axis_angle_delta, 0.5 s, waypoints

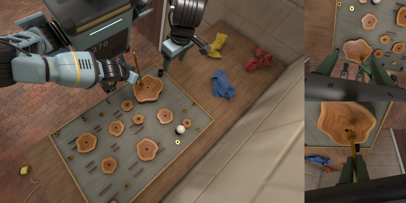R 356 10 171, 0 65 -76, -97 -19 -16, 9. L 495 82 351, -1 0 -100, -1 -100 0, 72. Base. Camera 706 -228 794, -29 29 -91, 64 76 4

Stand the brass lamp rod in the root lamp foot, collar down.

right position: 0.7 3.2 -1.3; rotation: -0.05 0.65 -0.76 13.6; gripper: 0.0
left position: 0.0 -0.1 0.0
base: 0.0 0.0 0.0
